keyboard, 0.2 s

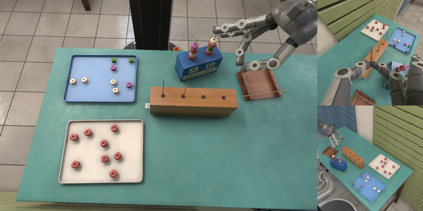R 244 446 305, -61 71 -36, -54 -3 84, 0, tips 0 -12 176, 30 115 165, 0 10 178, -30 115 165. Base. Camera 1512, 1 93 37, 100 -1 0

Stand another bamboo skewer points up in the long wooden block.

> a37 r20 s12 k6 q4 j9
